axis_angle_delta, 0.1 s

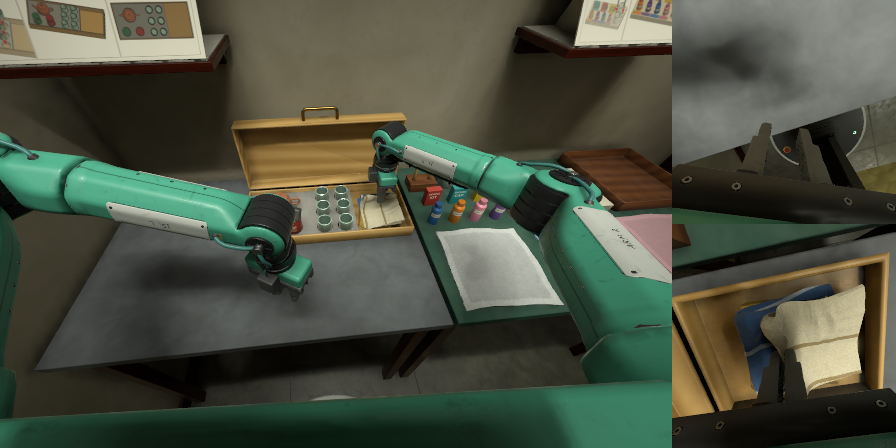R 727 -174 61, 0 -1 -100, -100 -5 0, 3. L 382 85 129, -1 1 -100, -46 -89 0, 28. Base. Head -3 49. Camera 131 -4 623, 66 -3 -75, -5 -100 0

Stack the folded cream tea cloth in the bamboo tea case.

right position: 1.9 0.1 -1.2; rotation: -0.07 -0.46 -0.89 0.7; gripper: 0.4
left position: 0.0 0.0 0.0
